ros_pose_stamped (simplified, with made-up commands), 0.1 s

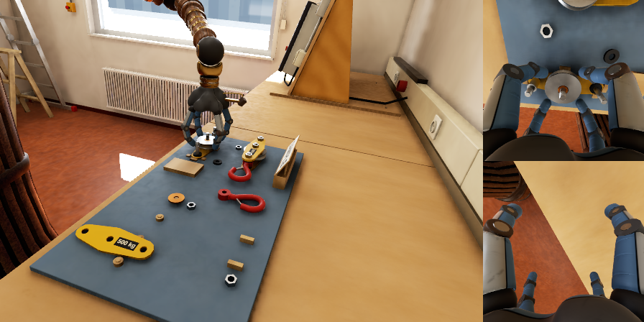R 353 -669 1252, 1 -1 -100, 17 -99 1, 195, tips 0 -110 179, 109 0 179, 0 109 179, -109 0 179. L 552 295 1007, 0 0 -100, 68 -74 0, 88, tips 0 54 179, 53 0 179, 0 -53 179, -53 0 179. Base. Camera 771 -603 1416, -9 88 -47, 99 15 8
right_pose: {position: {x: 0.3529, y: -0.6694, z: 1.2523}, orientation: {x: 0.996, y: 0.086, z: 0.004, w: 0.004}}
right_gripper: {position: 0.1954}
right_thumb: {thumb_x: 0.0000, thumb_y: -0.1096, thumb_z: 0.1789}
right_index: {index_x: 0.1094, index_y: 0.0000, index_z: 0.1790}
right_middle: {middle_x: 0.0000, middle_y: 0.1094, middle_z: 0.1790}
right_ring: {ring_x: -0.1094, ring_y: 0.0000, ring_z: 0.1790}
left_pose: {position: {x: 0.5519, y: 0.2954, z: 1.0070}, orientation: {x: 0.932, y: 0.363, z: 0.000, w: 0.000}}
left_gripper: {position: 0.0876}
left_thumb: {thumb_x: 0.0000, thumb_y: 0.0537, thumb_z: 0.1790}
left_index: {index_x: 0.0534, index_y: -0.0003, index_z: 0.1787}
left_middle: {middle_x: 0.0000, middle_y: -0.0535, middle_z: 0.1789}
left_ring: {ring_x: -0.0534, ring_y: -0.0001, ring_z: 0.1790}
base: {forward: 0.0000, left: 0.0000, turn_left: 0.000}

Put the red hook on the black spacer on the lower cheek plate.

right_pose: {position: {x: 0.3530, y: -0.6693, z: 1.2524}, orientation: {x: 0.996, y: 0.086, z: 0.004, w: 0.004}}
left_pose: {position: {x: 0.5528, y: 0.2940, z: 1.0285}, orientation: {x: 0.932, y: 0.363, z: 0.000, w: 0.000}}
left_gripper: {position: 0.0881}
left_thumb: {thumb_x: 0.0000, thumb_y: 0.0543, thumb_z: 0.1790}
left_index: {index_x: 0.0532, index_y: -0.0003, index_z: 0.1786}
left_middle: {middle_x: 0.0000, middle_y: -0.0534, middle_z: 0.1788}
left_ring: {ring_x: -0.0545, ring_y: -0.0001, ring_z: 0.1790}
